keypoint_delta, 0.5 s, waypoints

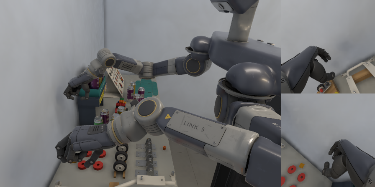R -263 420 801, -10 99 -3, -97 -10 -20, 14, tips 17 26 106, 17 67 107, 6 44 73, -10 40 66, -21 40 59. L -140 376 390, -37 93 0, 93 37 -1, 41, tips 15 -19 124, 24 -75 126, 7 -75 126, -10 -40 66, -21 -39 60. Base. Camera 1568, 3 42 91, 100 -6 0

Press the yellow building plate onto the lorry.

R461685467513498505522504503t500501500i500498501m500499501r500500500l500499500 L500500500504501500495498500t500501500i500500500m500500500r500500500l500500500 B500500500
